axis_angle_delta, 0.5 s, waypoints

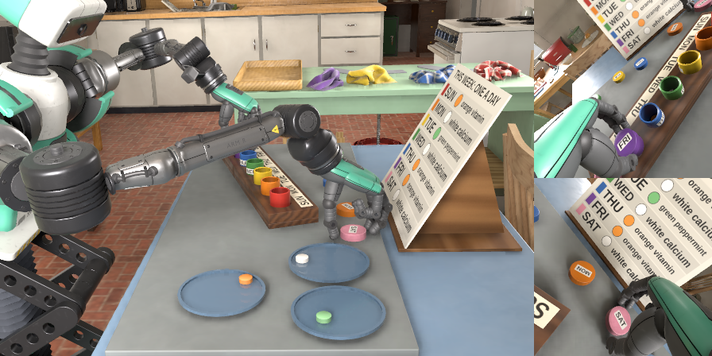R 687 -202 27, 0 0 -100, 94 34 0, 51, tips 15 13 125, 24 78 126, 6 79 125, -10 40 66, -21 39 59. L 480 163 68, 0 -1 -100, -100 9 0, 36, tips 15 -20 124, 23 -70 125, 6 -71 125, -10 -43 56, -22 -42 51. Base. Camera 592 -1100 434, -5 94 -33, 100 4 -3

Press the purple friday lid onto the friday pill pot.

right position: 0.0 0.0 0.0; gripper: 3.3; thumb: 0.0 0.9 0.0; index: 0.0 -1.0 0.0; middle: 0.0 -1.0 0.0; ring: 0.1 0.0 0.0; little: 0.0 0.0 0.0
left position: 0.7 1.7 2.2; rotation: 0.14 0.99 -0.03 0.2; gripper: 5.0; thumb: 0.0 0.8 0.0; index: 0.0 -1.0 0.0; middle: 0.0 -1.0 0.0; ring: 0.0 0.1 0.2; little: 0.0 0.0 0.0
base: 0.0 0.0 0.0
